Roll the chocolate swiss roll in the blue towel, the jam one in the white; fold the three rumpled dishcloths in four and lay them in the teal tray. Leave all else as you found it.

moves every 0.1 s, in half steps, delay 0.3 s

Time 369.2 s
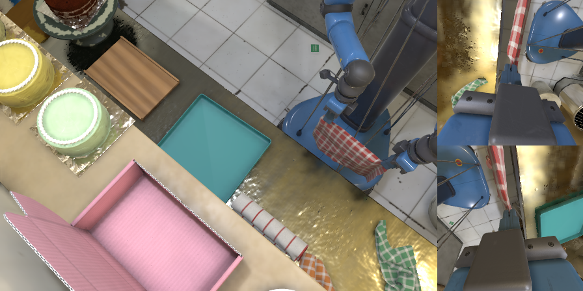C570 R577781367485598485433479429002e586748453 L617781329473596506568515571002e679745388

R492546494510500490500 L494546492506500494500
R488546488510500490500 L490548488506500494500
R484544482510500492500 L484546482504500496500
R480536478508500492500 L480538478502500496500
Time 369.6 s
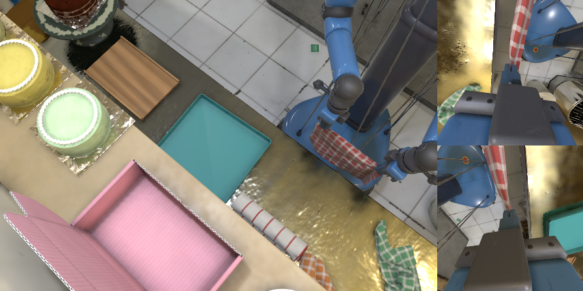C570 R576792366492599493432489428002e586748450 L616792328479597513569505572002e676746384

R478528476506500494500 L478528474502500498500
R472518472504500496500 L474518470502500498500
R468512468 L470512468
R466508466 L466508464
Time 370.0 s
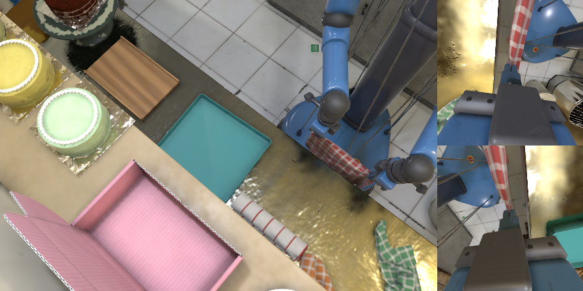C570 R572801362499600499431499427002e586749443 L612801324482597516569501572002e672747379

R466506464 L464506462
R464502462 L466502462
R464500462 L466498462
R466496464 L466496464
